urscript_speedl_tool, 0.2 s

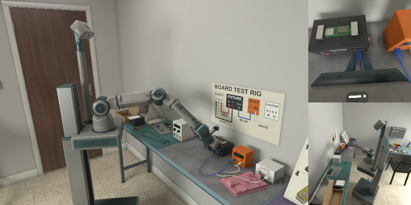R 378 658 1195, 52 79 32, 52 1 -85, 21. Base. Camera 701, -1 26 97, 100 4 0

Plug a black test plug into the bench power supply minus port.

speedl(in_tool([0.036, 0.000, -0.087, 0.05, 0.00, -0.07]), a=5)
rq_move(206)
set_base([0.000, 0.000, 0.00])
